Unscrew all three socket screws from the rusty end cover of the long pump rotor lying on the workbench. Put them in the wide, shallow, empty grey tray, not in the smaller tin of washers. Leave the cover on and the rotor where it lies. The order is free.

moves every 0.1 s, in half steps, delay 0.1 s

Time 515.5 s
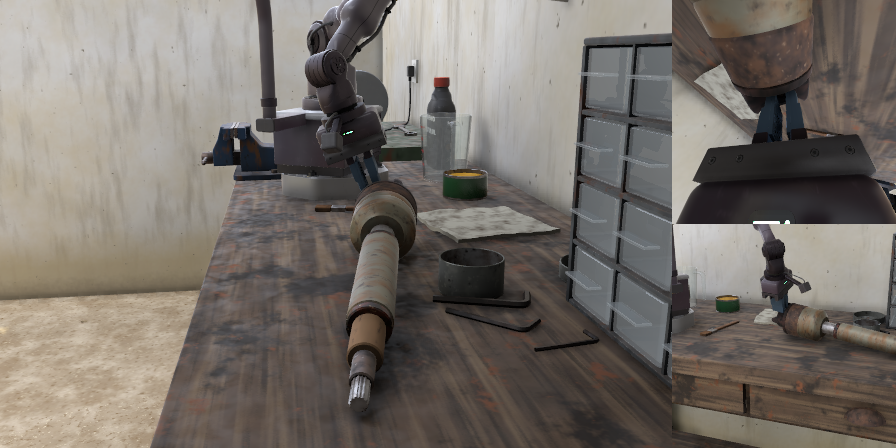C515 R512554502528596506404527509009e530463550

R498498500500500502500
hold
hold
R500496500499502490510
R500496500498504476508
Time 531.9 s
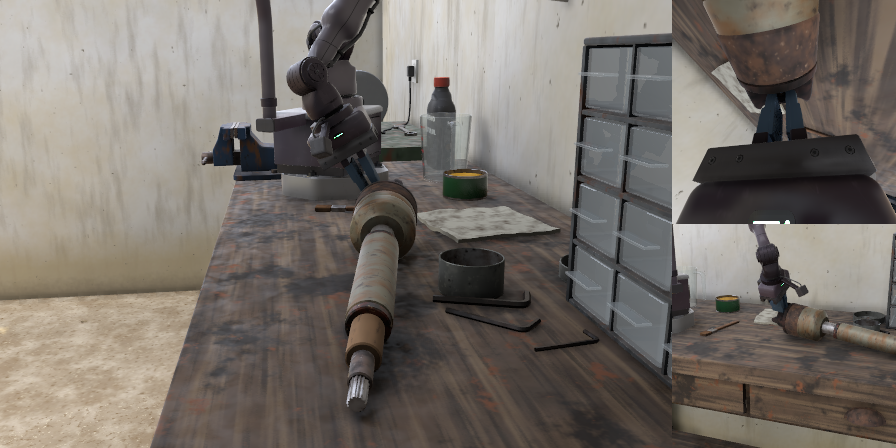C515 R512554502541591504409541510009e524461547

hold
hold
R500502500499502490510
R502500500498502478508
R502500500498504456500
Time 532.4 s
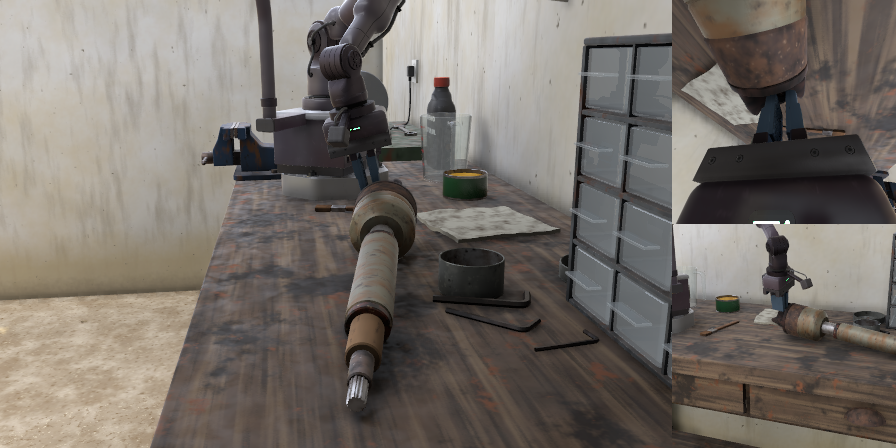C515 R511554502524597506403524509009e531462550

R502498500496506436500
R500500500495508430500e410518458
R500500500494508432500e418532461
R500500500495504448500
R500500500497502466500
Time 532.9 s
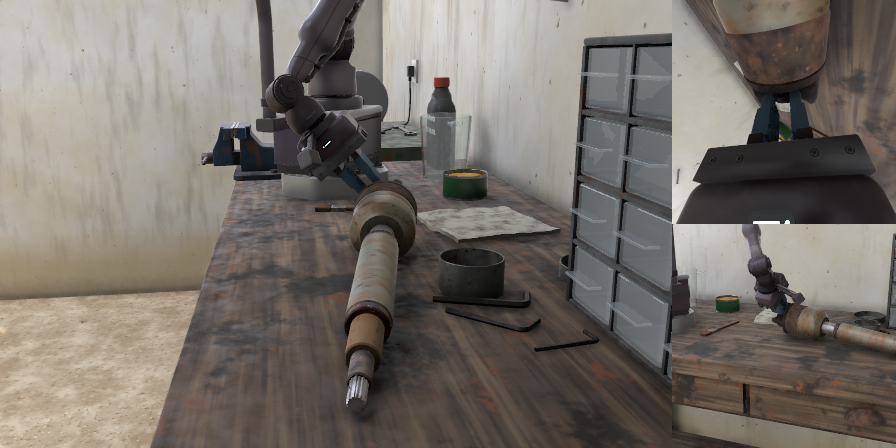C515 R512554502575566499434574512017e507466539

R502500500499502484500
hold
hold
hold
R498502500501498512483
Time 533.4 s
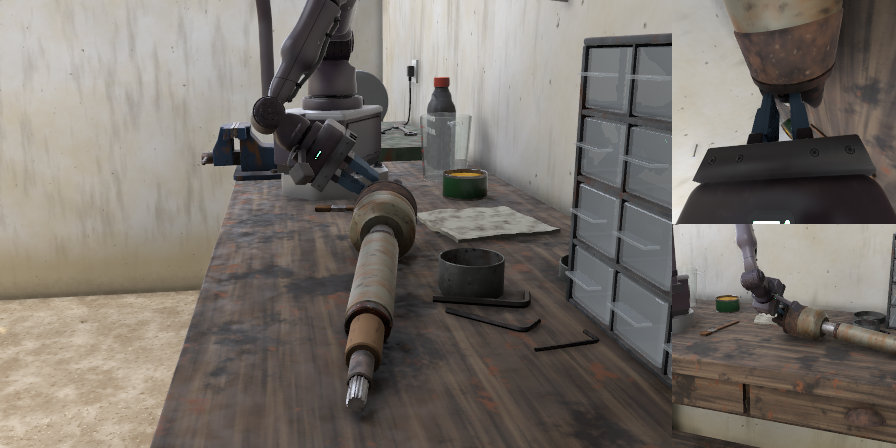C515 R512554502581558498443581511017e505468538

R498502500503498530500
R500502500505496552500
R498502500507494572500
R498502502507494580500e607484546
R500502500507492574500e605504546
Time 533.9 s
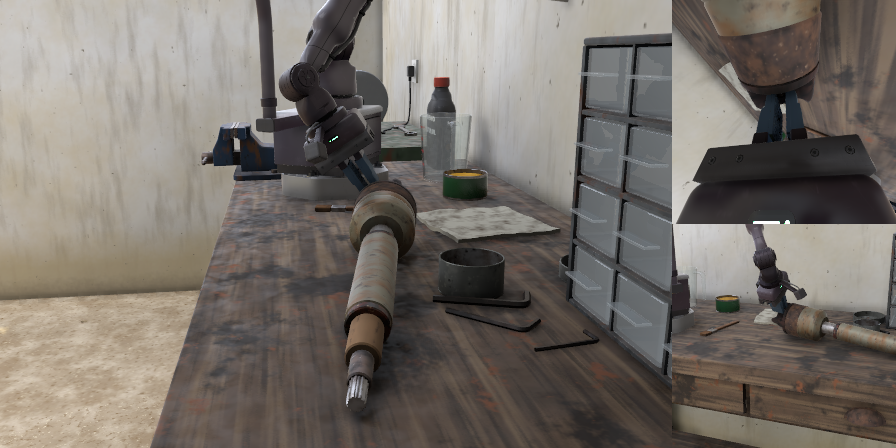C515 R511554502548588504413547512009e518462544

R502500500504494546500
R502500500499496516500
hold
hold
R502498500497498490510
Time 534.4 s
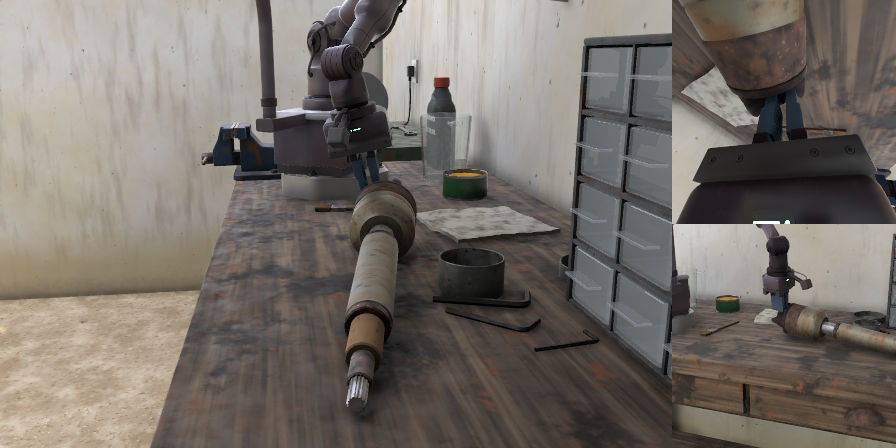C515 R511554502521598507403520511009e532462551

R502498500498500476508
R500498500496502456500
R500498500494504438500
R500498500493506430500
R500500498492506432500e414532460
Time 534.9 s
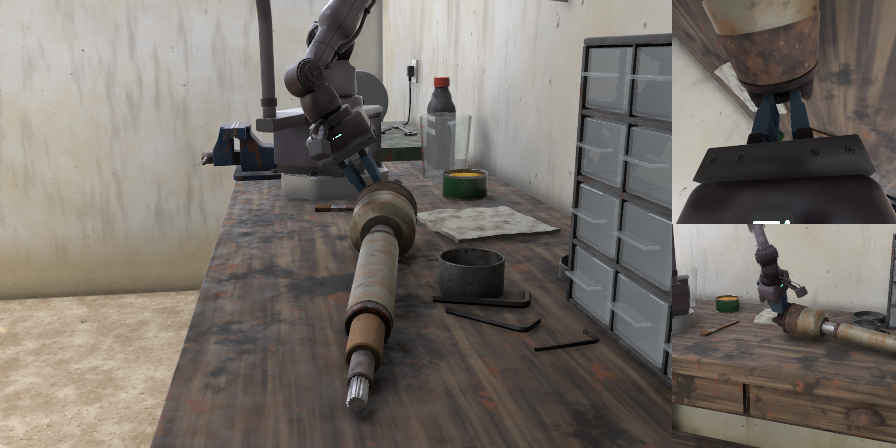C515 R512554502562579502422561512017e514462543

R500500498493504448500e441536471
R502500500497502466500e470530481
R502500500498502482500e489518491
hold
hold
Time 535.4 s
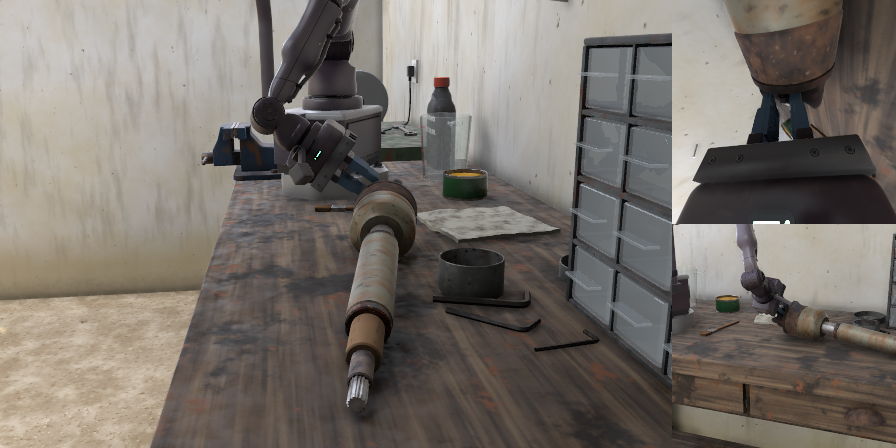C515 R512554502582557498443581511017e506468538

R498502502503498514483
R498502502505496530500
R500502500505496552500
R500502500507494572500
R498502500507494580500e607484548
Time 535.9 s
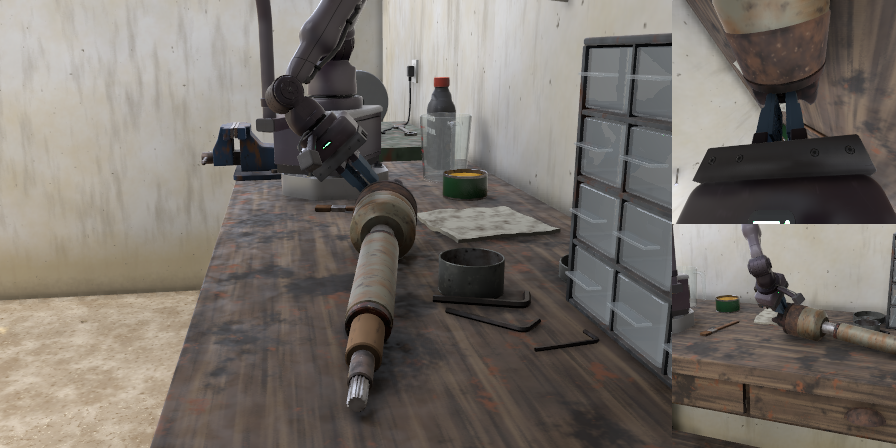C515 R512554502561579502421561511009e513464542

R496502500507496576500
R498502500504498548500
hold
R500500500
hold
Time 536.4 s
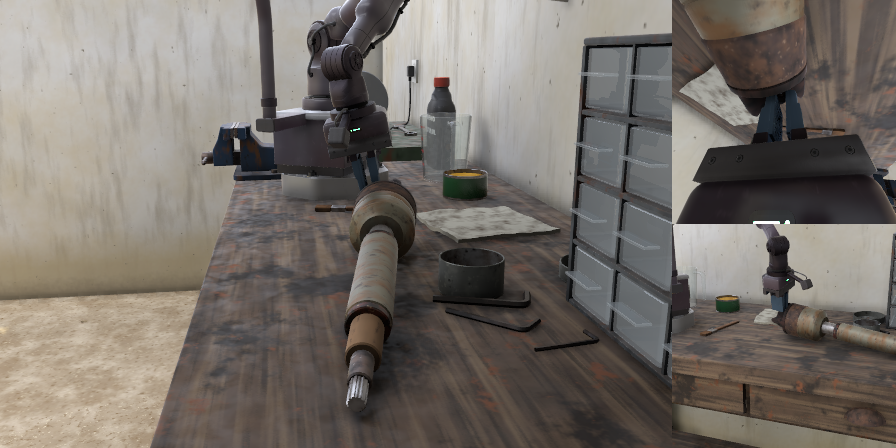C515 R511554502521597507403520510009e533463551

R502500500498500498510
R502498500497500490508
R502498500498502478500
R500498500498504456500
R500498500496504438500
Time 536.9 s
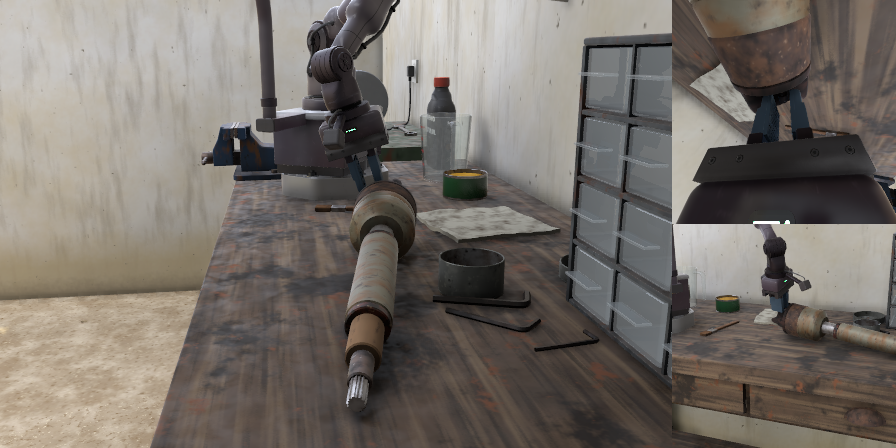C515 R512554502539592505408538511017e526461548

R500498500493506430500e410518456
R500500498492506432500
R500500498493504448500
R502500500497504466500
R502502500500502482500
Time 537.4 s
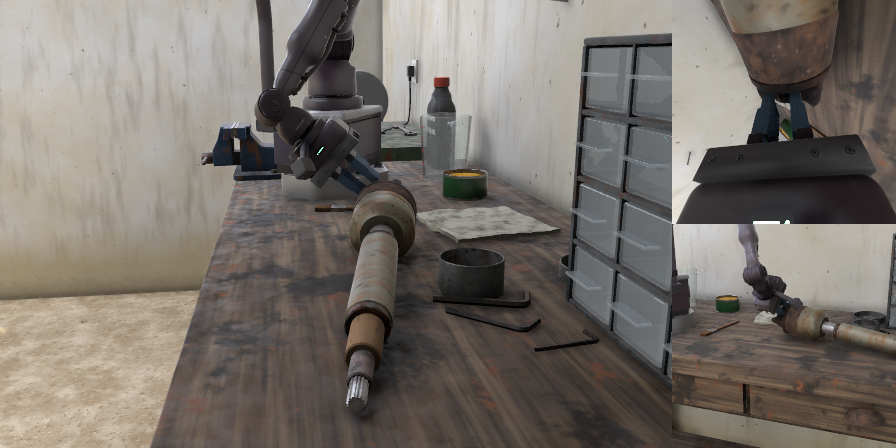C515 R512554502580560498441580511017e506467539

hold
hold
hold
R500500502501498514483
R498500502503498530500
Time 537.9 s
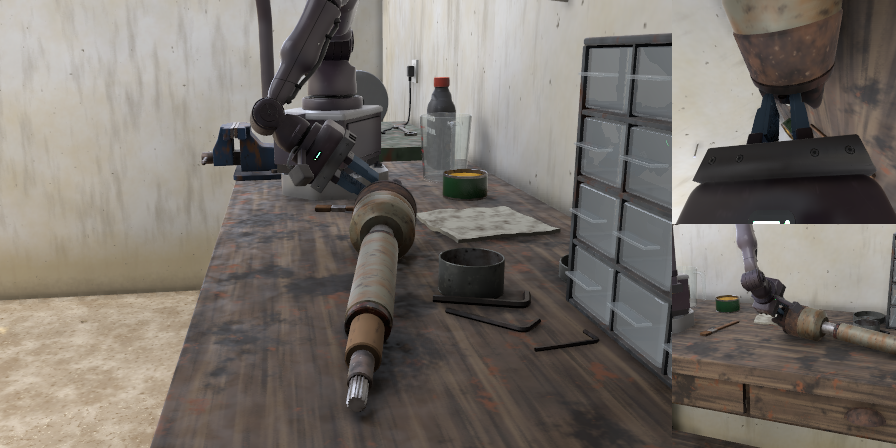C515 R512554502581559499442581512017e505468538

R500500500505496552500
R498500500507494572500e594470541
R498500500507492580500e609484548
R496500500505494574500e601502547
R498500500502498546500e561506530
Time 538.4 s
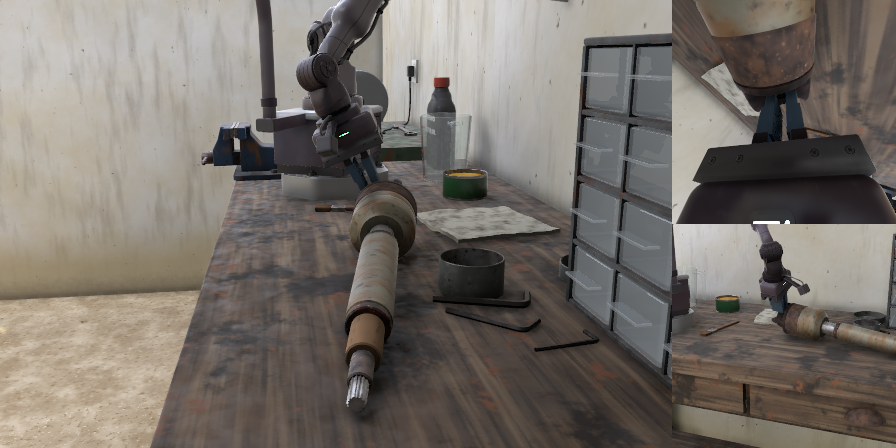C515 R512554502528596506404527509010e530463550

Re519502510
hold
hold
R502496500499502490510
R502496500498502476507
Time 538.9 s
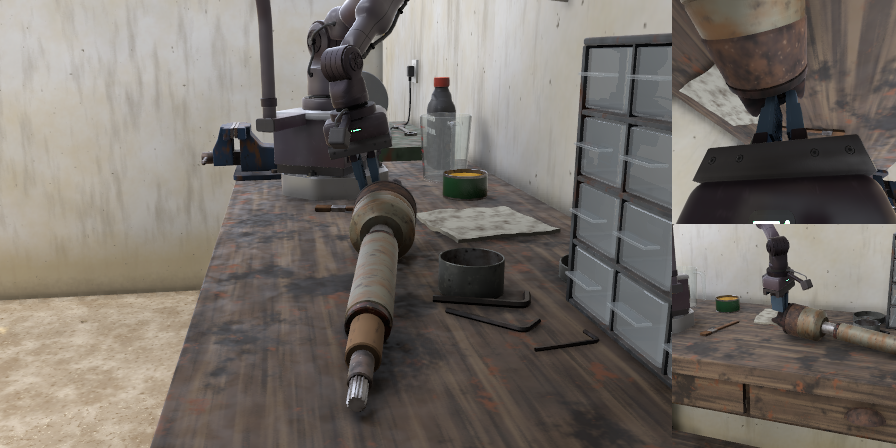C515 R512554502524597507403523510014e532463550

R500496500496504456500
R500498500494506438500
R500500500493506430500
R502500498494506432500e416532460
R502500498495504448500e441534471
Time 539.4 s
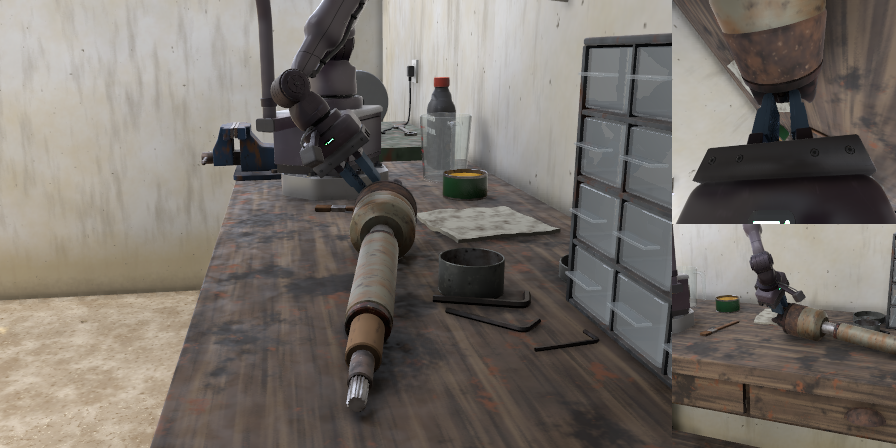C515 R512554502571570500430571512017e510465541

R502500500497502466500
R500500500499502484500
hold
R500500502500500500500
hold
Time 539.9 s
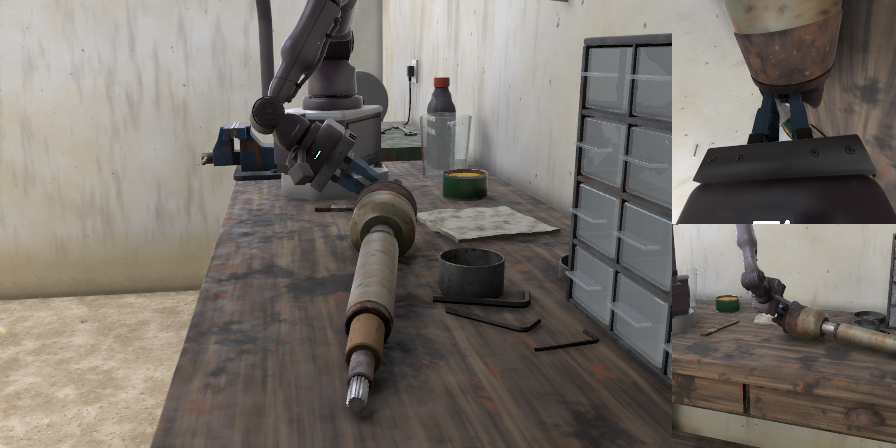C515 R512554502582558498443581511017e505468538

hold
R500502500501498514484
R498502500503498530500
R498502500505496552500
R498502500507494570500
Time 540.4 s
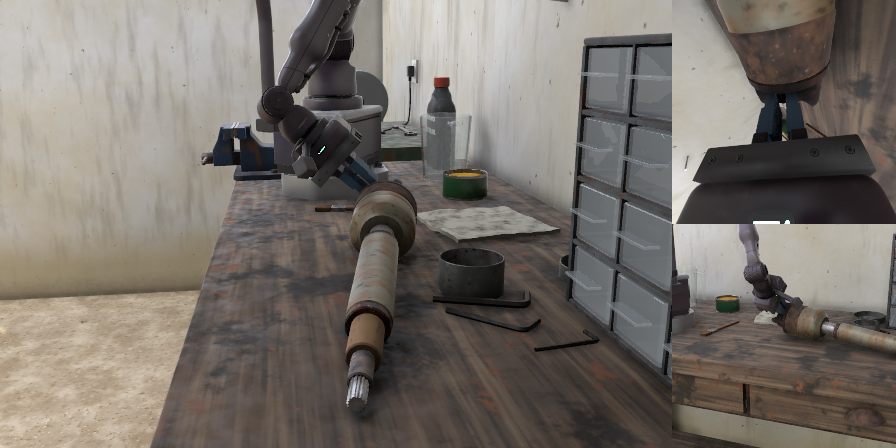C515 R512554502566575501426566512010e513464542

R500502500507494578500e607484548
R498502500507494576500e605504546
R500500500504498546500
R500500500501500516500
hold
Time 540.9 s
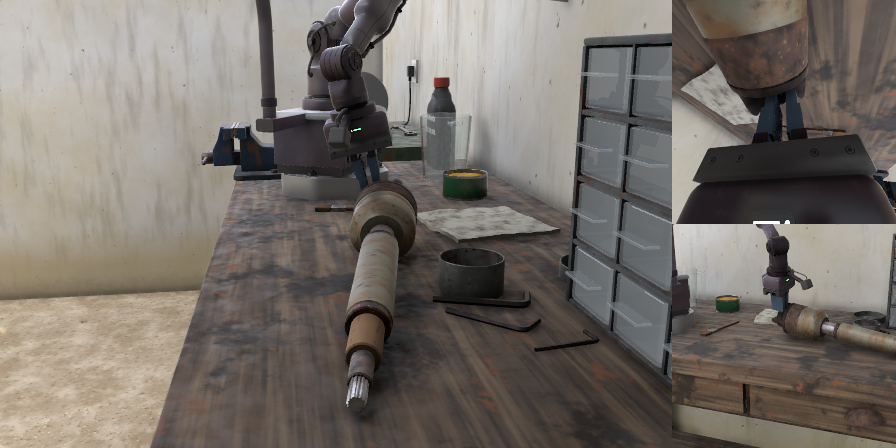C515 R512554502522597507403521509010e532462551

hold
R502498500499502490510
R502498500498504476507
R500498500496504456500
R500498500494506438500
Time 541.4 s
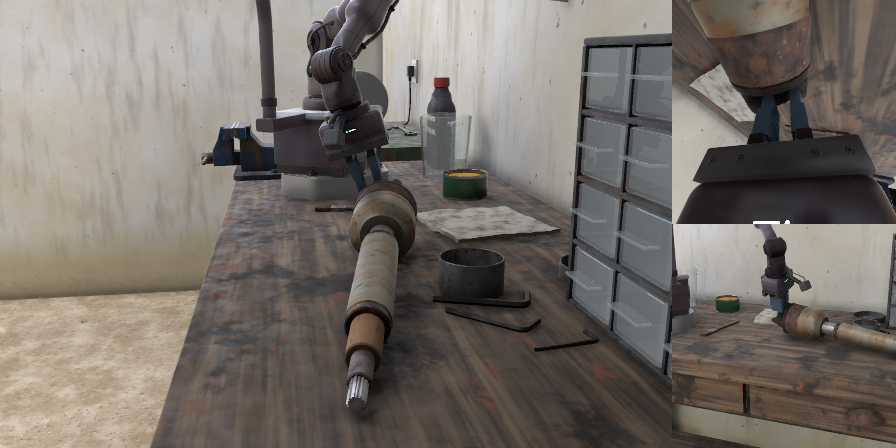C515 R512554502539592505408538511017e525461548

R500498500493506430500e410518458
R500498498494506432500
R502500498495504446500
R502500500497502466500
R502500500499502484500
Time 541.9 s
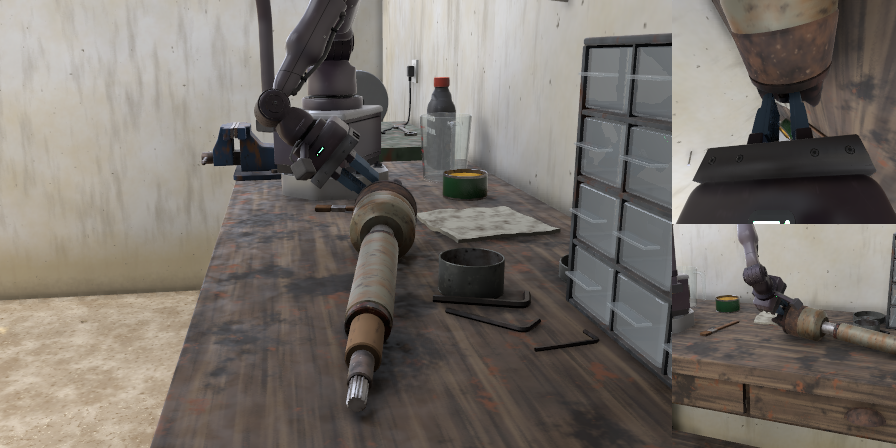C515 R512554502580560499441580511017e505467539

hold
hold
hold
R498502502501498514484
R498502502503498530500
R500502500505496552500
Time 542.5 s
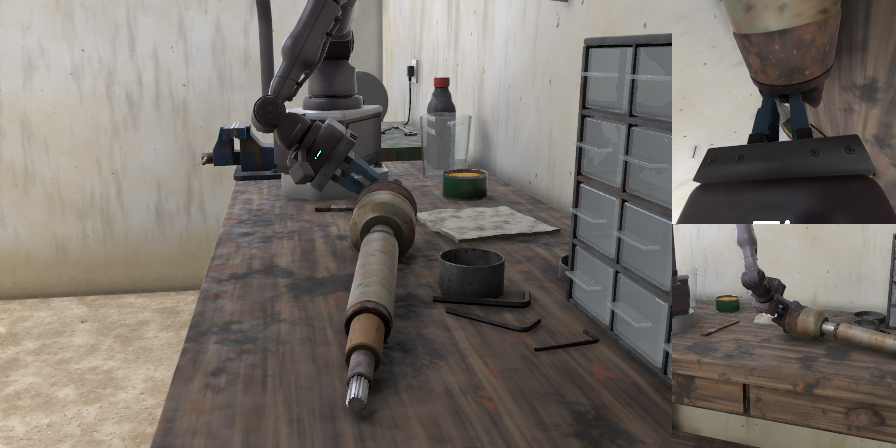C515 R512554502579561499439579511011e506467539

R498502500507494572500e594470539
R500502500507492578500e609486546
R500502500507492574500
R502500500502494546500
R502500500499496516500
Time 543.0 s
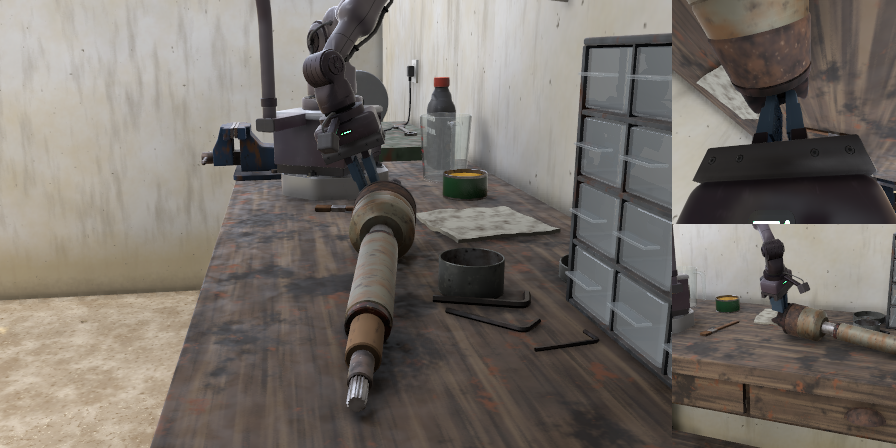C515 R511554502528596506405528512009e529462549

hold
hold
R502498500497498490510
R502498500496498476508
R500498500496502456500
